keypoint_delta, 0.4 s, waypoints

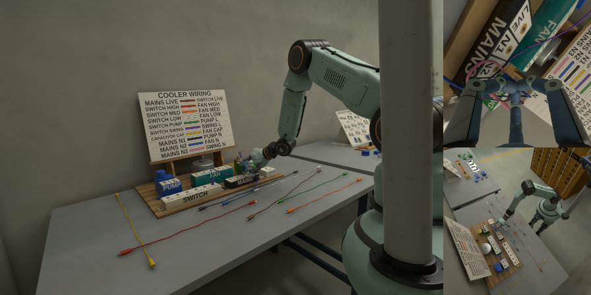R 88 329 1044, -65 49 59, -37 -87 32, 0, tips 0 -8 130, 7 1 135, -8 1 135. Base. Camera 1227, -1 22 98, 100 6 0

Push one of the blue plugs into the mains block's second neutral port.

R501509500503506497499496501t500508494i479491481m522491481 B500500500
